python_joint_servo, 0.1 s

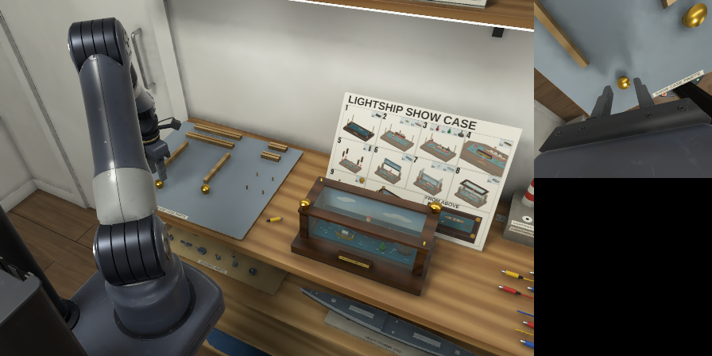R joints -40 49 85 1 46 53, 426 306 60, -1 1 -100, -24 -97 0, 40. Torso joints 575. Base. Camera -259 -485 877, 64 40 -66, 48 -88 -6
arm.servo_j([-0.690, 0.862, 1.483, 0.017, 0.800, 0.923])
arm.gripper.move(0.040)
torso.move(0.575)
base.move(0.000, 0.000, 0.000)

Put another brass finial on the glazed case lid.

arm.servo_j([-0.692, 0.867, 1.483, 0.017, 0.795, 0.920])
